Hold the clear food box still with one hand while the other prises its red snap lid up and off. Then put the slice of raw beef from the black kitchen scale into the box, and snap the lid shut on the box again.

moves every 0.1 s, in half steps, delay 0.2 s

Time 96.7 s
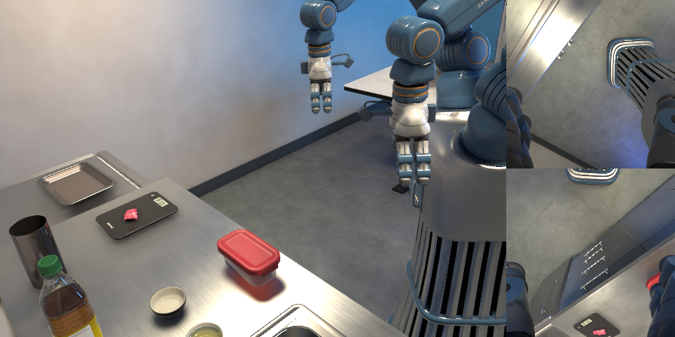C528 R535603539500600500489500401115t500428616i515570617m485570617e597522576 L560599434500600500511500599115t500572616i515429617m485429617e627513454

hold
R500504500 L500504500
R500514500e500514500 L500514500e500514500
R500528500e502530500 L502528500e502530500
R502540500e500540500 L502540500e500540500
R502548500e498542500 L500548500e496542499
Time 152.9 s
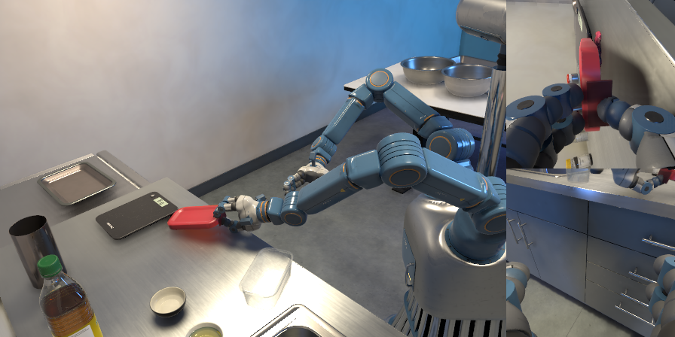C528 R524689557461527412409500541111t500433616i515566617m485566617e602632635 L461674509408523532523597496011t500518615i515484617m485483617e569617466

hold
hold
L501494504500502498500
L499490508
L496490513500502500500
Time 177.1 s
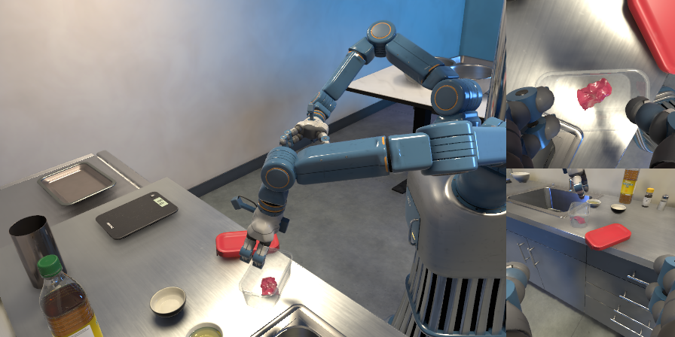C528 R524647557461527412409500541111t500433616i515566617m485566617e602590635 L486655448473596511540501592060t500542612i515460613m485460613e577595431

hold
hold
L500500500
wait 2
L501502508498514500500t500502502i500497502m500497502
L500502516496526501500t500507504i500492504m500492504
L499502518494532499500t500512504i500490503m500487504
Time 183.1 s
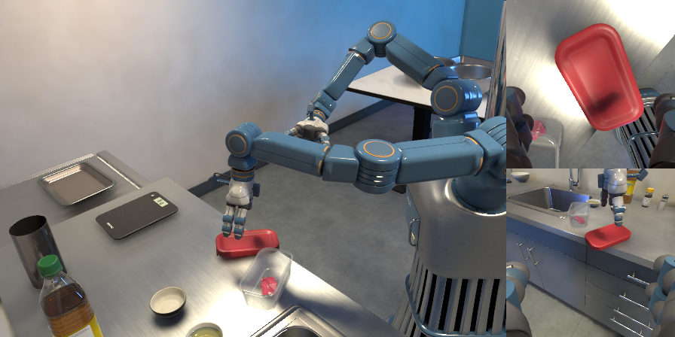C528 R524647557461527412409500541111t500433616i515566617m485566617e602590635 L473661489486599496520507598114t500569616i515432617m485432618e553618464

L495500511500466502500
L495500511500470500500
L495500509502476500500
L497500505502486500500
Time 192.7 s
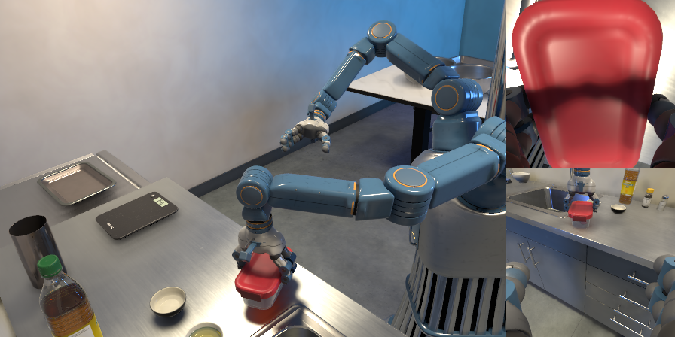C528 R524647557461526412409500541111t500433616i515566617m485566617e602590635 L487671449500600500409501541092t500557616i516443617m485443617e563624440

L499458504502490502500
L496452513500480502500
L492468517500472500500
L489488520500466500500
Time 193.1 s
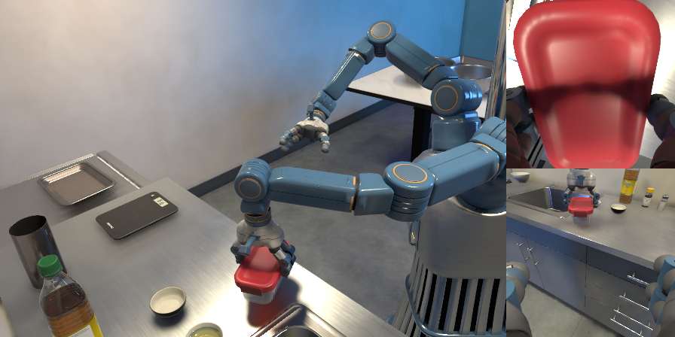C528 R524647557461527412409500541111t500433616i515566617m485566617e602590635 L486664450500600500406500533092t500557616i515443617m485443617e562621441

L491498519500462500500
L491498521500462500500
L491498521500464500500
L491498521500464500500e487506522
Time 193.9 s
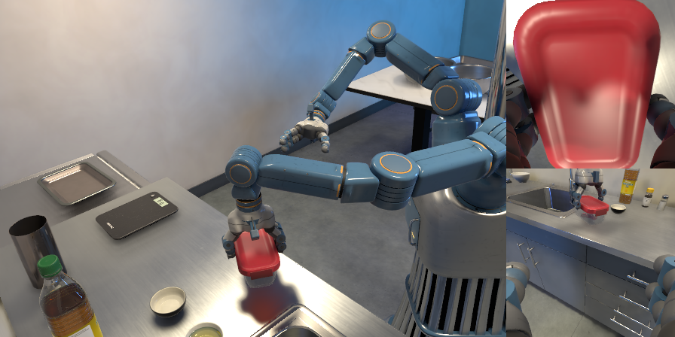C528 R524647557461527412409500541111t500433616i515566617m485566617e602590635 L481662459500600501403500477092t500557616i515443617m485443617e557620450

L491498521500464500500
L489500522500464500500
L491504521500464500500
L493512519500466502500
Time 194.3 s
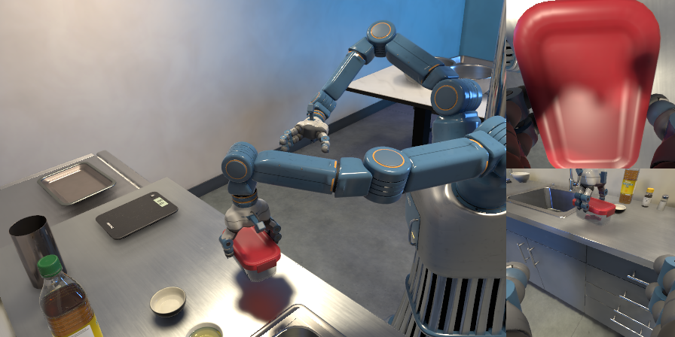C528 R524647557461527412409500541111t500433616i515566617m485566617e602590635 L479662464500600500413500450092t500557616i515443617m485443617e555620456

L495526511500478502500
L499536504500492500500
L500532502i501516501m501515501
L500520500
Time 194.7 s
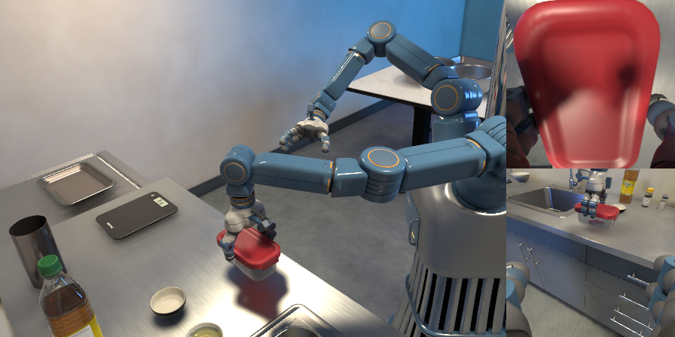C528 R524647557461527412409500541111t500433616i515566617m485566617e602590635 L478668467500600500423500436092t500557616i515443617m485443617e554622458

L502508500
hold
hold
hold
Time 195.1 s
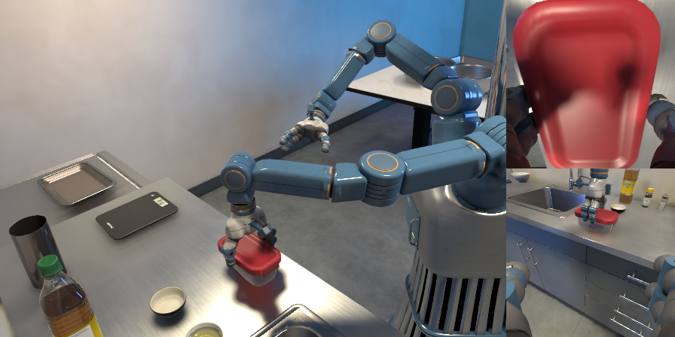C528 R524647557461527412409500541111t500433616i515566617m485566617e602590635 L478670467500600500423500436092t500557616i516443617m485443617e554624458

L500500500500500500500t500491501i500508501m500508501
L500498500t500501500i500501500m500501500
Li500499500m500499500
Lt500501500i500498500m500499500
Lt500501500i500498500m500498500
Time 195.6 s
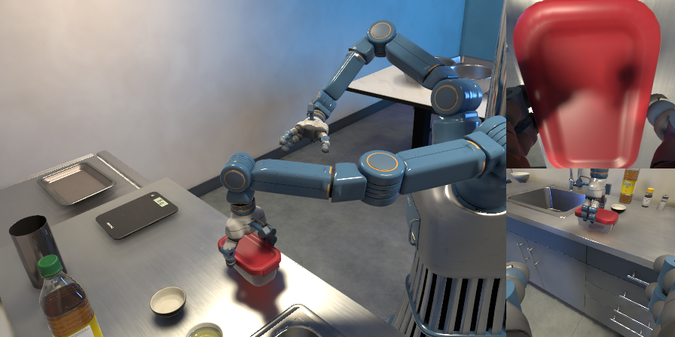C528 R524647557461527412409500541111t500433616i515566617m485566617e602590635 L478670467500600500423500436096t500559615i516441617m486441617e554624458

L500496500t500502500i500497500m500497500
L502486500t500506500i500492500m500492500
L502472500t500508501m499494501
L502458500i499494500m499495500
L506450501t500504500
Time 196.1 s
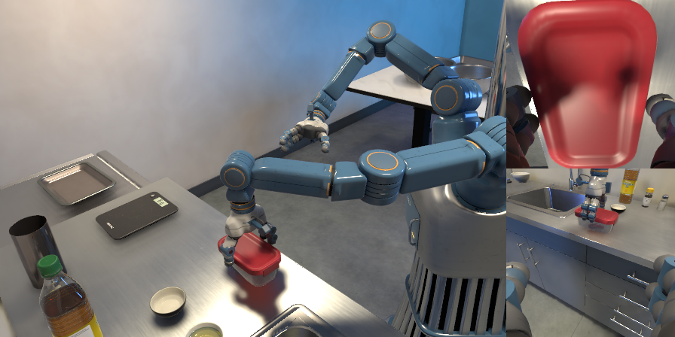C528 R524647557461527412409500541111t500433616i515566617m485566617e602590635 L478667466500600500423500436107t500565616i516435617m485435617e554622458

L518446501
L529440502i500500501
L535438503
L537442503
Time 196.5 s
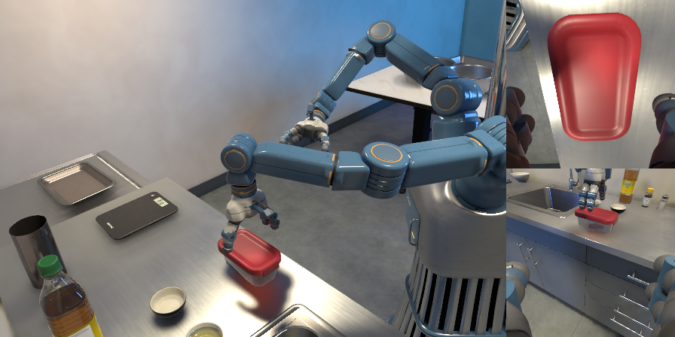C528 R524647557461527412409500541111t500433616i515566617m485566617e602590635 L481655467500600500423500436113t500568616i515432617m485433617e556616454

L529458502i500501500e517472473
L518474501e512474484
L510488501
hold
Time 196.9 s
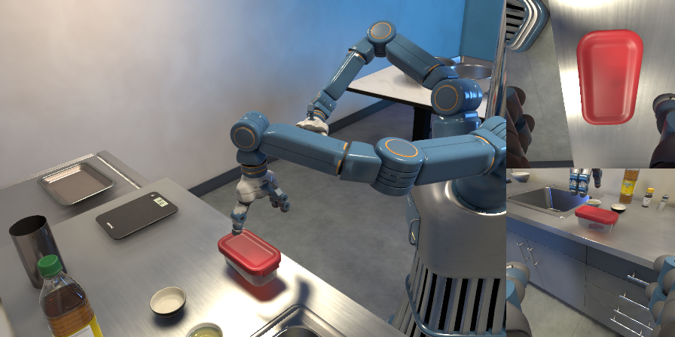C528 R524647557461527412409500541111t500433616i515566617m485566617e602590635 L487646468500600500423500436113t500568616i515433617m485433617e560610448

hold
hold
hold
hold
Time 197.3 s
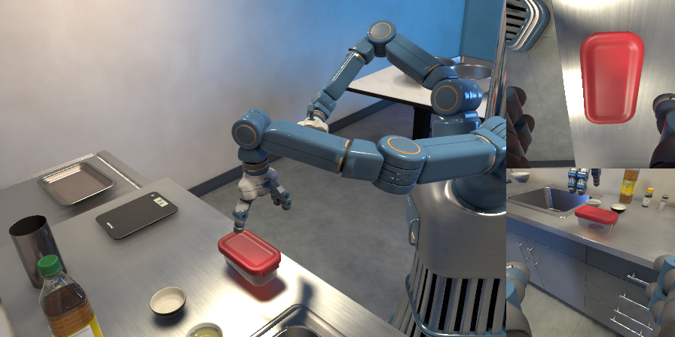C528 R524647557461527412409500541111t500433616i515566617m485566617e602590635 L488645468500600500423500436113t500568616i515433617m485433617e560610448

hold
hold
hold
hold
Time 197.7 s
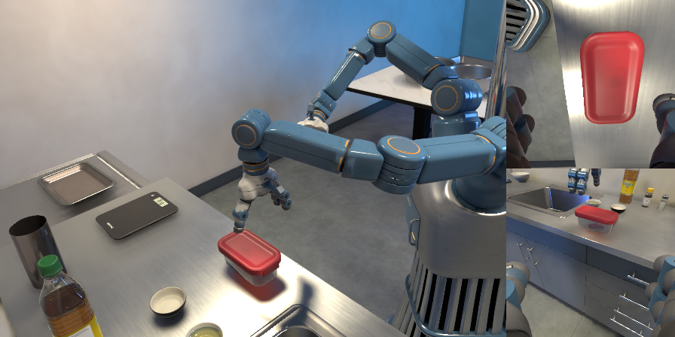C528 R524647557461527412409500541111t500433616i515566617m485566617e602590635 L488645468500600500423500436113t500568616i515433617m485433617e560610448

done
